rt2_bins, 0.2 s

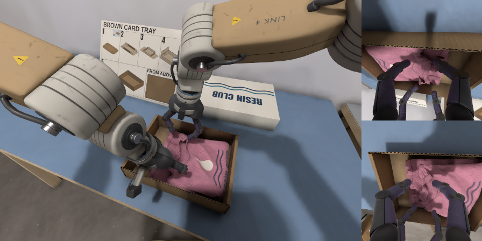R 437 1 871, 6 11 -99, -34 -93 -13, 44, tips 0 -30 146, 0 31 147. L 328 32 849, 23 -28 -93, 34 92 -19, 50, tips 0 34 146, 0 -33 146. Base. Head 0 45. Camera 117 1 1246, 70 0 -71, 0 -100 0

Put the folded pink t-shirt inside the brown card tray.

0 125 125 126 121 133 128 166 128 128 128 128 128 128 128 128 121 125 130 128 155 128 128 128 128 128 128 128 128 128 128 128
